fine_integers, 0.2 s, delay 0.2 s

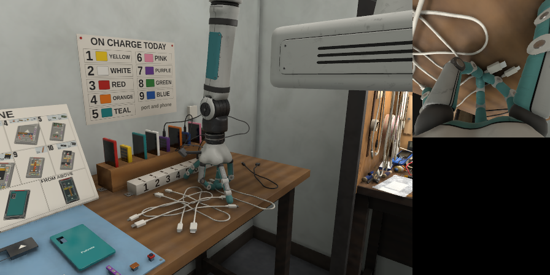R 486 -53 1, 0 0 -100, -22 -98 0, 0, tips 0 -9 134, 112 -37 129, 6 7 134, -5 4 135, -113 -36 129. Base. Camera -32 560 354, 65 -72 -23, -74 -67 -1
48574,-5322,138,31186,-3439,10,48,0,-888,13395,11231,-3671,12919,631,689,13368,-503,410,13461,-11300,-3637,12879,0,0,0

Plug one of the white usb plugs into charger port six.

48606,-5232,-156,31196,-3441,17,44,0,-110,12882,10517,-3424,13554,-33,-33,12994,-62,115,13012,-10615,-3482,13472,8,7,3
